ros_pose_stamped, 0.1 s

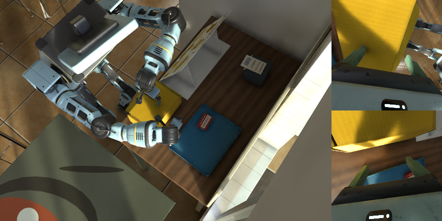R 628 -27 912, -26 40 -88, 0 91 42, 104. L 445 15 958, -8 0 -100, -100 1 8, 110. Base. Camera 956 -379 2269, -28 27 -92, 79 61 -6
right_pose: {position: {x: 0.6275, y: -0.0272, z: 0.9121}, orientation: {x: 0.028, y: -0.969, z: -0.211, w: 0.128}}
right_gripper: {position: 0.1039}
left_pose: {position: {x: 0.4450, y: 0.0147, z: 0.9579}, orientation: {x: 0.705, y: -0.708, z: -0.028, w: 0.029}}
left_gripper: {position: 0.1100}
base: {forward: 0.0000, left: 0.0000, turn_left: 0.000}

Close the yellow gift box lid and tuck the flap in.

right_pose: {position: {x: 0.6237, y: -0.0341, z: 0.9538}, orientation: {x: -0.024, y: -0.963, z: -0.226, w: 0.147}}
right_gripper: {position: 0.0639}
left_pose: {position: {x: 0.4495, y: 0.0171, z: 0.9879}, orientation: {x: 0.705, y: -0.708, z: -0.030, w: 0.032}}
left_gripper: {position: 0.1040}
base: {forward: 0.0002, left: 0.0001, turn_left: 0.000}
